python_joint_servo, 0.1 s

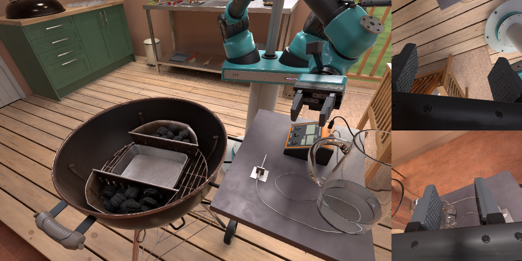R joints -30 61 72 71 -57 125, 791 65 991, 90 -31 -30, -36 -92 -15, 45. L joints 3 4 120 154 -46 -34, 443 256 1087, 19 -1 -98, -70 -70 -13, 94. Camera 1211 -50 1255, -74 -25 -62, -28 96 -5
right.servo_j([-0.529, 1.063, 1.251, 1.247, -0.994, 2.177])
right.gripper.move(0.045)
left.servo_j([0.050, 0.067, 2.101, 2.690, -0.805, -0.588])
left.gripper.move(0.094)

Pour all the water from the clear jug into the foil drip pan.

right.servo_j([-0.589, 1.121, 1.231, 1.291, -1.099, 2.171])
left.servo_j([0.051, 0.067, 2.102, 2.691, -0.804, -0.589])
